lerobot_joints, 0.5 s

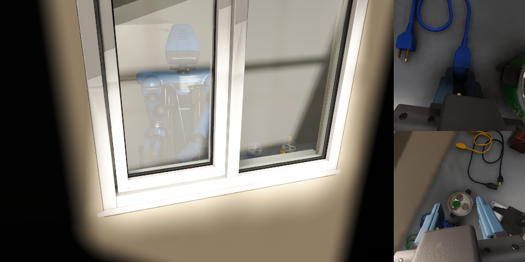R joints -10 70 68 -19 -109 37, 773 -168 348, 48 -24 -85, -60 -79 -12, 56. L joints -24 51 43 -23 -68 44, 771 -5 22, 54 16 -83, 28 -96 0, 22. Torso joints 535. Base. Camera 2282 10 1094, -92 4 -39, 4 100 0
{"right_j1.pos": -9.7, "right_j2.pos": 69.7, "right_j3.pos": 67.9, "right_j4.pos": -19.4, "right_j5.pos": -109.5, "right_j6.pos": 37.4, "right_grip.pos": 60, "left_j1.pos": -24.1, "left_j2.pos": 51.4, "left_j3.pos": 42.5, "left_j4.pos": -23.1, "left_j5.pos": -68.5, "left_j6.pos": 44.1, "left_grip.pos": 24, "t1.pos": 535.4, "forward.pos": 0.0, "left.pos": 0.0, "turn_left.pos": 0.0}

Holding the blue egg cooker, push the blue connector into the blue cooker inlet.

{"right_j1.pos": -7.7, "right_j2.pos": 70.1, "right_j3.pos": 67.0, "right_j4.pos": -18.3, "right_j5.pos": -108.6, "right_j6.pos": 36.2, "right_grip.pos": 60, "left_j1.pos": -23.4, "left_j2.pos": 50.3, "left_j3.pos": 48.5, "left_j4.pos": -19.7, "left_j5.pos": -71.1, "left_j6.pos": 36.5, "left_grip.pos": 0, "t1.pos": 535.4, "forward.pos": 0.0, "left.pos": 0.0, "turn_left.pos": 0.0}
